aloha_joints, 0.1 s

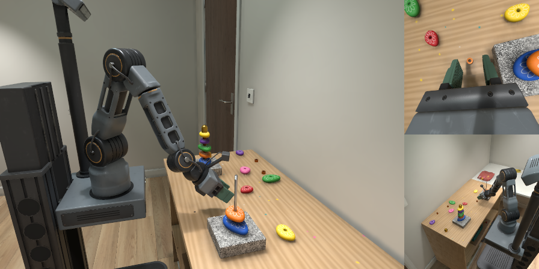R joints 40 18 135 -61 -30 -148, 443 -211 880, 75 -5 -66, -6 -100 1, 43. Torso joints 435. Base. Camera 214 -891 1294, 21 93 -29, 97 -23 -2
[0.696, 0.307, 2.361, -1.073, -0.527, -2.592, 0.45, 0.435, 0.000, 0.000, 0.000]

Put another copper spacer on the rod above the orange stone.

[0.653, 0.350, 2.338, -1.022, -0.520, -2.626, 0.38, 0.436, 0.000, 0.000, 0.000]
